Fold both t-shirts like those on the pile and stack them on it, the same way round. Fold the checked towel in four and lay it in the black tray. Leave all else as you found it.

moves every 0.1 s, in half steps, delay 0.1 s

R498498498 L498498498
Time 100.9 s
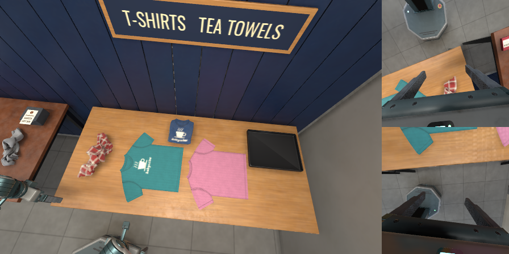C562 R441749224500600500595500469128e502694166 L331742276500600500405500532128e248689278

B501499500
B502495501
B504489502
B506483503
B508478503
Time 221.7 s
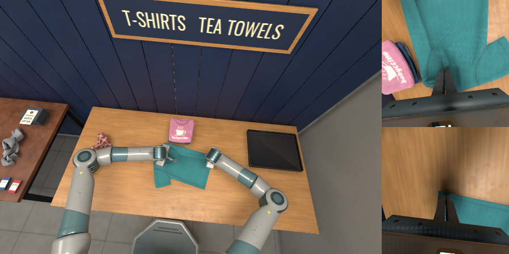C562 R544789341507597524471525408026e600712267 L472788344507597524470525408026e385708310

R495498490492500502500 L495502488492500502500
R493498484490500503500 L493502482488500503500
R493498478488500505504 L493502476486500503504
R490500473484500505500 L490502469484500505500
R488500467484500505500 L488502465484500505500
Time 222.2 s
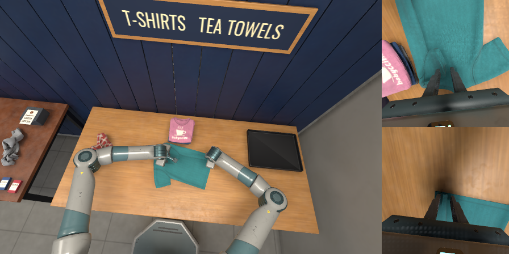C562 R543789339506598518470519406032e600712268 L471789341506598518470519406032e385708310

R486500461484500505500 L486502461484500505500
R483498457484500505500 L485500459484500505500
R485498455486500505500 L483496459486500505500
R483496453486500505503 L486492461486500505503
R485492451486500503500 L484488463488500505500
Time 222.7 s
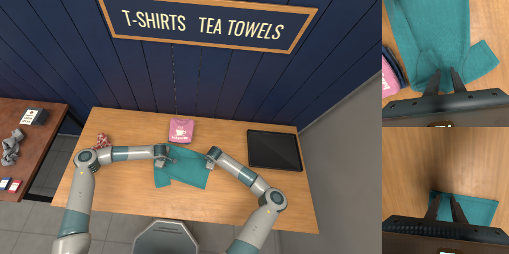C562 R541790332502600508470508405032e600712267 L469789334502600507469507405032e385709310

R485490453488500503500 L486484465488500505500
R488490465 L488486475
hold
R496496492498500500500 L496496494498500500500
hold
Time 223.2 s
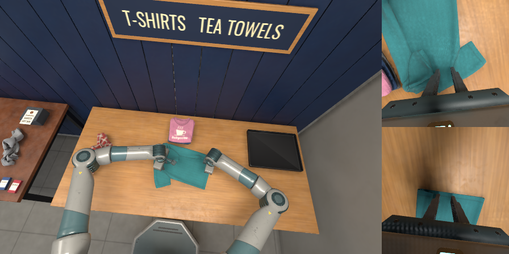C562 R539789324500600501470501405035e601712266 L467787328500600500469500405035e384708310

R498498498 L498498498
hold
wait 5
L500500500
hold
hold
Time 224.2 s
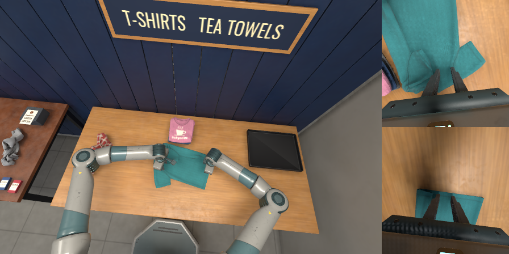C562 R538789324500600500470500405035e601712266 L467787328500600500469500405035e384708310

hold
hold
R495494484 L511490519500500500496
R490492469 L523484543500500500493
R485490457 L532480560
R485490453 L534484566500500500496
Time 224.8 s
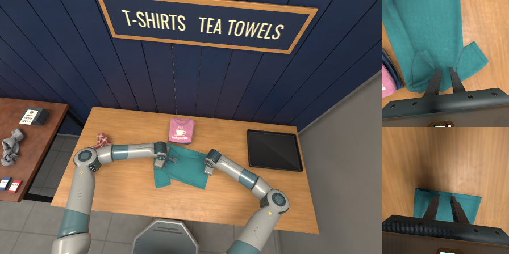C562 R537788321500600500470501405035e602712265 L469786334499600500469499405028e388707311

R485490455 L530488564
R485492457 L524492565
R485492459 L518496565
R485494459 L514502565
R486494461 L512508565
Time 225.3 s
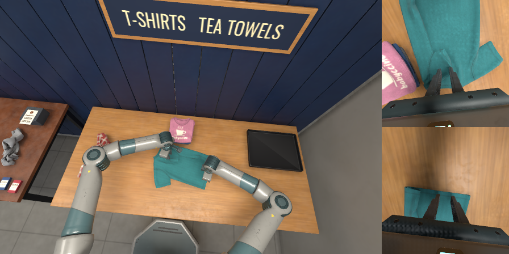C562 R535787313500600501470501405035e604712263 L474784346499600499469499405024e396706312

R486494463 L510514564502500500496
R486496465 L507518556
R488496467 L505518548
R488498469e502500498 L494516534
R488498469e502500498 L483514525
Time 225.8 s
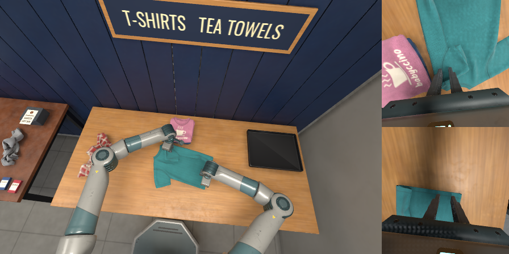C562 R533786305500600501470501405035e605712261 L476788358499600499469499405020e406708312

R488500469e502500498 L471512518
R486502469e502502498 L463510514
R488504471 L459506515
R488504473 L459504515
R493504478 L461502516
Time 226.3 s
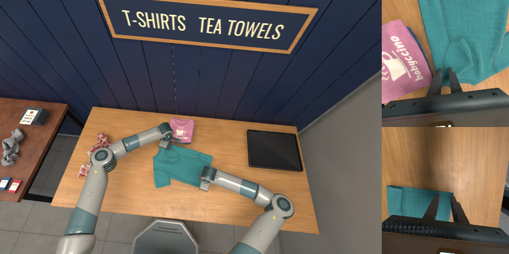C562 R530787300500600501470501405035e606712261 L470790362499600500469499405020e402709312

R493502484 L461500516
R495502490 L461500516
L461500516
L463500514
R498498498 L463500512
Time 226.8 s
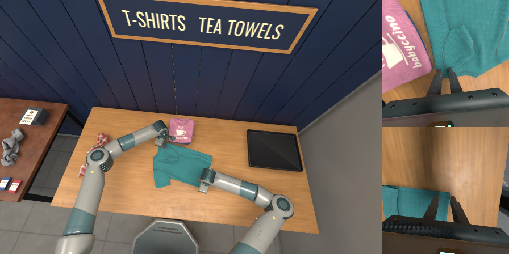C562 R530788298500600500470500405035e606713260 L462791366499600500469499405020e398709312

L465498510
L466498508
L468492504
L470488502
L472480500
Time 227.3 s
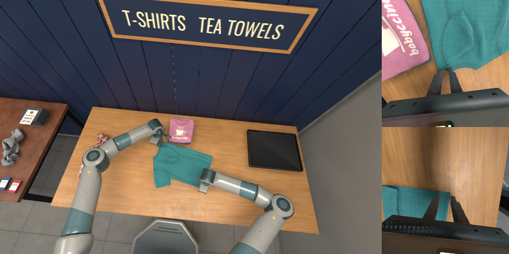C562 R530788298500600500470500405035e606713260 L456791368499600500469499405020e395709311

L474474500
hold
L488486499
hold
hold
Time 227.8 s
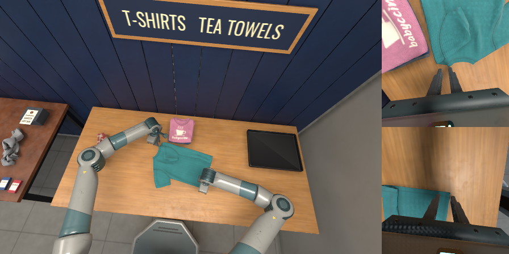C562 R530788298500600500470500405035e606713260 L453787368499600500469500405020e390707311

hold
L497486482500500498504
L496476464500500498507
L493468448
L490468436500500500503
L492474430
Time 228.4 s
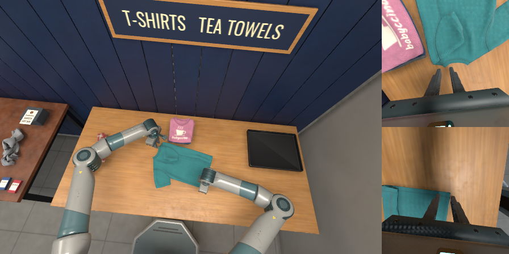C562 R530788298500600500470500405035e606713260 L452783361500600500469500405030e384705310

L491480424
L495490414e461490492
L500496402498500500503
L507500385
L514500373
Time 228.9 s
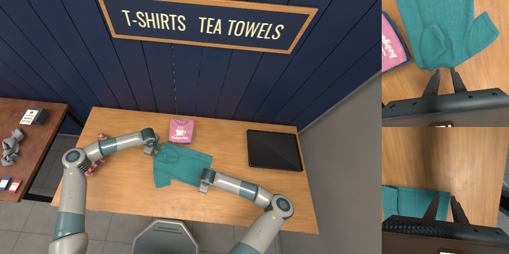C562 R530788298500600500470500405035e606713260 L451781346500600500469500405033e376703309

L520500367
L524502364498500500503
L524504372
L521506385
L516508401
